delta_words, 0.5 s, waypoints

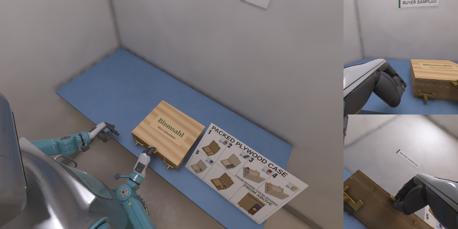R -56 828 318, 37 55 75, 30 -83 47, 5, tips 15 32 124, 20 51 124, 4 54 125. L -236 819 397, 74 67 3, -18 24 -95, 0, tips 21 -44 80, 17 -48 124, 6 -44 74. Base. Camera 922, 5 84 54, 100 -6 0

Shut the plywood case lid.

R right 1 down 1 away 1 open 7t500495500i500504500m500504500 L right 0t499500501i500500500m500500500 B500500500
